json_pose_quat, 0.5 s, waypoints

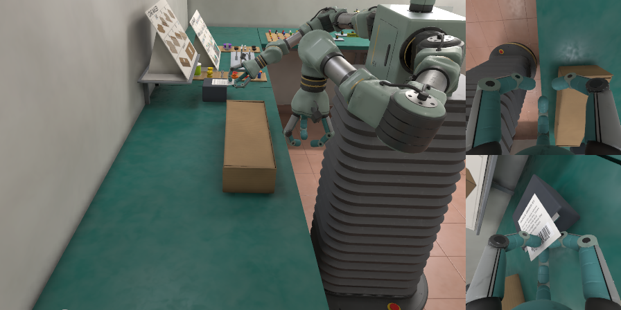R 577 -502 871, 80 17 -58, -56 -12 -82, 8, tips 0 -13 134, 10 6 133, -9 6 133. L 355 290 991, 0 0 -100, 87 50 0, 30, tips 0 23 133, 20 -11 133, -19 -12 132. Base. Camera 517 1128 1436, 2 -86 -50, -100 -4 2
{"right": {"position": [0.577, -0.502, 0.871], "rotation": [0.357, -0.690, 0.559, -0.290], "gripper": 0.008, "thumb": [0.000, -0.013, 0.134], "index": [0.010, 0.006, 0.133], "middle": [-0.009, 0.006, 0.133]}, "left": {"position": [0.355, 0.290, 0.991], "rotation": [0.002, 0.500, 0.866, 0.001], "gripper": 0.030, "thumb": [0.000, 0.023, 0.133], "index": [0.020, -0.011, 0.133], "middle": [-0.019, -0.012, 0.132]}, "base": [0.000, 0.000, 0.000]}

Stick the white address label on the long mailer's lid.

{"right": {"gripper": 0.000, "thumb": [0.000, -0.008, 0.131], "index": [0.003, 0.002, 0.129], "middle": [-0.002, 0.001, 0.130]}, "left": {"middle": [-0.020, -0.012, 0.132]}}
